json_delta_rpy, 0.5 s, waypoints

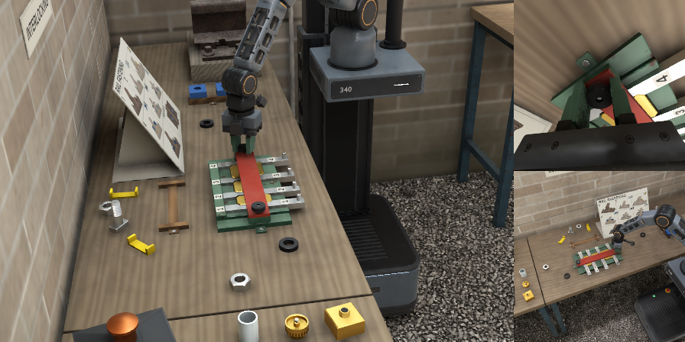R 398 -383 52, 0 0 -100, 47 88 0, 29. Base. Camera 1994 -502 874, -87 8 -49, 12 99 -4

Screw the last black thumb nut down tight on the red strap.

{"arm": {"position": {"x": 1.3, "y": 0.3, "z": -0.1}, "rotation": {"roll": 0.5, "pitch": -0.1, "yaw": -7.2}, "grip": 0.43}, "base": {"forward": -0.1, "left": 0.0, "turn_left": 0.0}}
